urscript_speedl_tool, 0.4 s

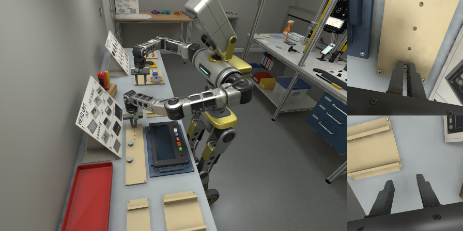R -177 613 1038, 0 100 0, -98 0 -18, 40. L -198 768 805, 0 100 0, -98 0 -18, 8. Base. Camera 1645, 3 64 77, 100 -5 0

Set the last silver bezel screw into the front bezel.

speedl(in_tool([0.000, 0.000, 0.000, 0.00, 0.00, 0.00]), a=5) # right
rq_move(163) # right
speedl(in_tool([0.030, -0.025, -0.088, 0.00, 0.00, 0.00]), a=5) # left
rq_move(255) # left
set_base([0.000, 0.000, 0.000])
